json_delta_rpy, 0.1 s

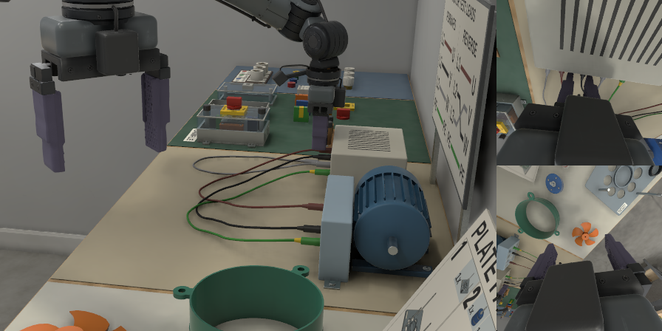R 340 -281 304, 0 0 -100, -42 -91 0, 94. L 246 470 81, 0 -1 -100, 33 -95 1, 23. Base. Camera 754 -745 513, -46 82 -35, 87 49 1

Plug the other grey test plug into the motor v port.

{"left": {"position": {"x": -11.1, "y": 14.0, "z": 0.7}, "rotation": {"roll": 0.2, "pitch": -0.2, "yaw": -2.4}}}
